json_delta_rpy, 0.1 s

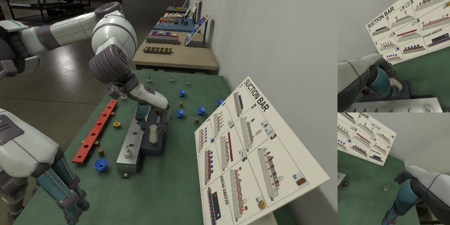R 809 -311 180, 0 0 -100, 100 -7 0, 119, tips 21 -14 152, 30 130 154, 6 130 155. L 874 28 97, 0 0 -100, -82 -57 0, 19, tips 21 -36 153, 34 -75 154, 9 -77 154. Base. Camera 1069 -444 497, -25 80 -54, 94 33 5

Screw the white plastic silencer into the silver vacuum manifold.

{"left": {"position": {"x": -0.4, "y": -0.3, "z": -2.9}, "grip": 0.04}}
